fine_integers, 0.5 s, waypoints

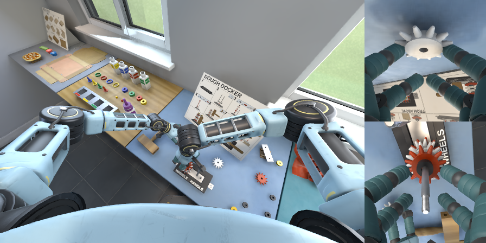R 305 -1 134, 1 2 -100, -69 72 0, 31, tips 18 -24 131, 19 24 131, -19 23 131, -19 -23 131. L 478 30 39, 16 -55 -82, 96 27 0, 39, tips 18 26 131, 19 -29 131, -19 -9 126, -19 9 126. Base. Camera 127 5 702, 56 4 -83, 6 -100 0
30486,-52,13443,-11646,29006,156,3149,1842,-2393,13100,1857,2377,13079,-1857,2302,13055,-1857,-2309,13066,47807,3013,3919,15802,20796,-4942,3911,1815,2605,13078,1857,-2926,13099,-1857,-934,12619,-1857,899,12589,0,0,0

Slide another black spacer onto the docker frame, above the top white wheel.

30033,-7562,19466,-14336,27310,462,3225,1842,-2383,13096,1857,2464,13078,-1857,2467,13053,-1857,-2333,13074,40330,-514,14209,18784,18665,-5875,2442,1815,1407,12776,1857,-1029,12605,-1857,-941,12622,-1857,965,12630,-1,12,-1
